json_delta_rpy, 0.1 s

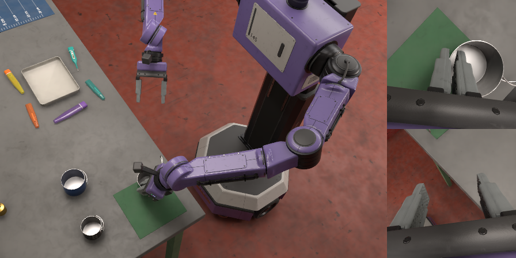R 517 -91 131, 40 60 -69, 83 -56 0, 70. L 685 147 62, 28 -42 -87, -83 -56 0, 10. Camera 959 623 1214, -38 -41 -83, -82 56 9

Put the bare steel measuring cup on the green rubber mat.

{"left": {"position": {"x": 3.4, "y": 8.4, "z": -1.9}, "rotation": {"roll": 0.0, "pitch": 0.1, "yaw": 0.6}, "grip": 0.00}}
